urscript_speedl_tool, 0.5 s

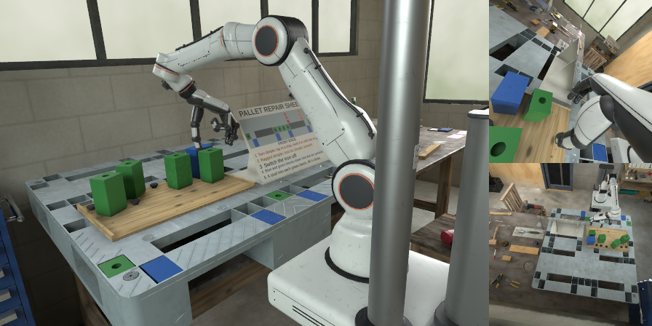R -120 242 1113, 1 100 -1, 87 0 50, 93, tips 21 9 177, 34 124 178, 9 123 178, -14 57 94, -30 55 84. Base. Camera 1396, -2 28 96, 100 6 0

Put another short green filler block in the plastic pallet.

speedl(in_tool([0.130, 0.013, 0.005, -0.01, 0.00, -0.63]), a=5)
rq_move(81)
set_thumb([0.000, 0.000, 0.000])
set_index([0.000, 0.000, 0.000])
set_middle([0.000, 0.000, 0.000])
set_ring([0.000, 0.000, 0.000])
set_little([0.000, 0.000, 0.000])
set_base([0.000, 0.000, 0.000])
